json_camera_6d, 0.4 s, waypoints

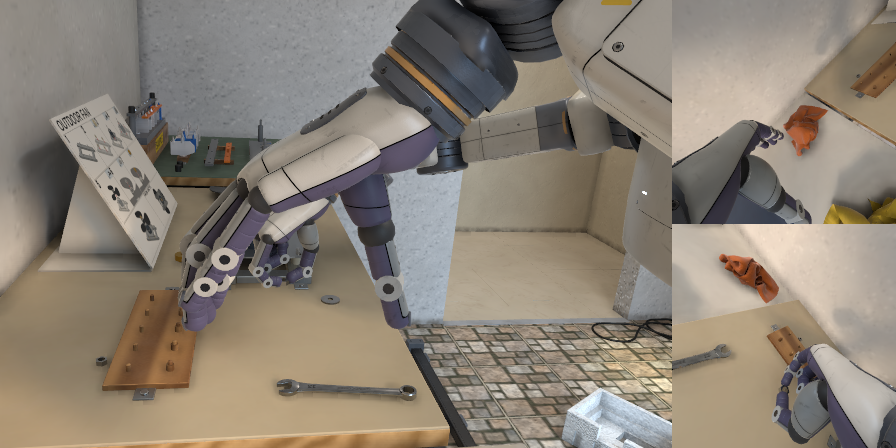R -75 86 791, -7 95 30, -85 10 -52, 2, tips 18 34 106, 19 58 108, 6 45 62, -10 43 56, -22 42 51. L -21 49 356, -6 95 31, 100 7 -2, 96, tips 15 12 123, 21 -106 124, 4 -106 125, -13 -107 122, -28 -104 102. Base. Camera 414, 6 -95 -31
{"right": {"position": [-0.075, 0.086, 0.791], "rotation": [0.527, 0.295, -0.797, -0.847, 0.101, -0.522], "gripper": 0.002, "thumb": [0.018, 0.034, 0.106], "index": [0.019, 0.058, 0.108], "middle": [0.006, 0.045, 0.062], "ring": [-0.010, 0.043, 0.056], "little": [-0.022, 0.042, 0.051]}, "left": {"position": [-0.021, 0.049, 0.356], "rotation": [0.043, -0.303, 0.952, 0.997, 0.073, -0.022], "gripper": 0.096, "thumb": [0.015, 0.012, 0.123], "index": [0.021, -0.106, 0.124], "middle": [0.004, -0.106, 0.125], "ring": [-0.013, -0.107, 0.122], "little": [-0.028, -0.104, 0.102]}, "base": [0.000, 0.000, 0.000]}

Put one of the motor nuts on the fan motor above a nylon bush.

{"right": {"position": [0.015, 0.045, 0.888], "rotation": [0.223, 0.310, -0.924, -0.973, 0.013, -0.230], "gripper": 0.000, "thumb": [0.019, 0.043, 0.102], "index": [0.020, 0.050, 0.104], "middle": [0.006, 0.045, 0.063], "ring": [-0.010, 0.043, 0.056], "little": [-0.021, 0.041, 0.052]}, "left": {"position": [-0.020, 0.049, 0.356], "rotation": [0.043, -0.302, 0.952, 0.997, 0.073, -0.022], "gripper": 0.096, "thumb": [0.015, 0.012, 0.123], "index": [0.021, -0.106, 0.124], "middle": [0.004, -0.106, 0.125], "ring": [-0.013, -0.107, 0.122], "little": [-0.028, -0.104, 0.102]}, "base": [0.000, 0.000, 0.000]}
